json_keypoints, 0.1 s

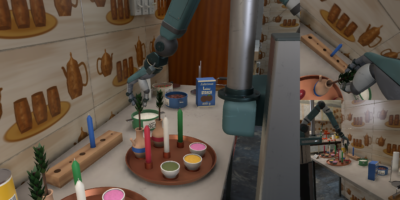R 190 518 220, 3 0 -100, 23 97 1, 27, tips 15 23 125, 24 65 125, 6 65 125. Base. Camera -639 168 529, 89 33 -32, 33 -94 -5
{"arm": {"points": [186.3, 517.7, 340.3, 184.2, 495.1, 220.2, 195.1, 540.6, 220.6], "thumb": [15.1, 23.0, 124.6], "index": [24.2, 64.9, 125.3], "middle": [6.0, 64.5, 124.7]}, "base": [0.0, 0.0, 0.000]}

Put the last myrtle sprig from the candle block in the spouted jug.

{"arm": {"points": [173.0, 514.9, 369.0, 179.3, 495.1, 248.8, 185.9, 537.8, 249.9], "thumb": [15.2, 25.5, 123.7], "index": [23.9, 62.9, 124.9], "middle": [5.9, 64.3, 124.6]}, "base": [0.0, 0.0, 0.001]}
